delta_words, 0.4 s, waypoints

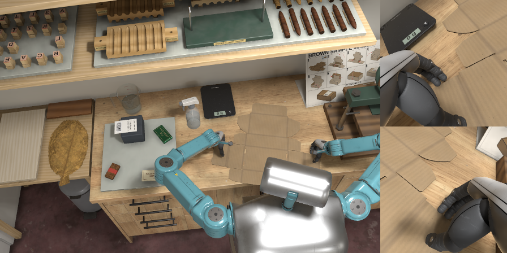R 466 1654 841, -21 96 -19, 5 20 98, 40, tips 15 19 124, 21 74 125, 4 75 125. L 30 1651 906, 20 96 -20, -5 -19 -98, 70, tips 15 -5 124, 21 -89 126, 4 -89 125. Base. Camera 1676, -7 84 53, 100 8 0

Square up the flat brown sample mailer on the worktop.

R left 6 down 3 near 10 tipnear 1 ccw 3 open 1t500500500i500500500m501500502 L left 12 down 3 near 58 tipnear 1 ccw 4t500501500i500500500m500500500 B500500500
